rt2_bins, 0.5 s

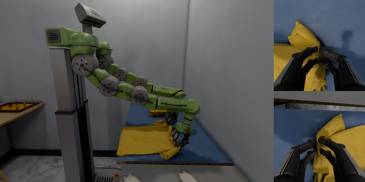R 601 -192 41, -27 0 -96, -96 0 27, 0, tips 18 -9 146, 18 3 144, -18 7 147, -18 -9 147. L 602 94 41, -27 0 -96, 96 0 -27, 0, tips 18 6 145, 18 -9 146, -18 -6 147, -18 5 143. Base. Camera 380 -940 563, -3 97 -24, 100 3 -1

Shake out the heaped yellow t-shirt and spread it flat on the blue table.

0 127 129 128 128 128 128 255 128 128 128 128 128 128 128 128 128 128 128 128 128 128 128 128 128 128 255 128 128 128 128 128 128 128 128 128 128 128 128 128 128 128
